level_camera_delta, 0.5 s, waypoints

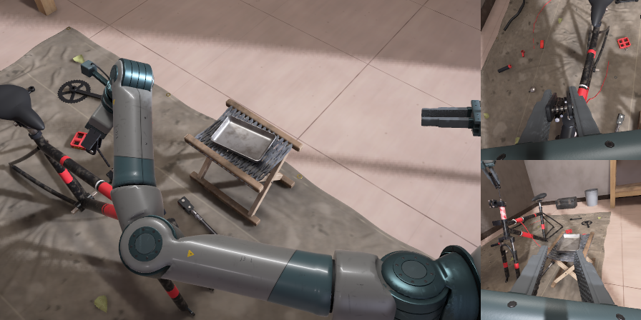R 534 1010 877, -94 26 23, 31 33 89, 45. L -348 882 695, -53 84 8, 29 10 95, 28. Camera 1596, 1 81 58, 100 -1 0

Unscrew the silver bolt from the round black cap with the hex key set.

R500500500 L494498497522574487472
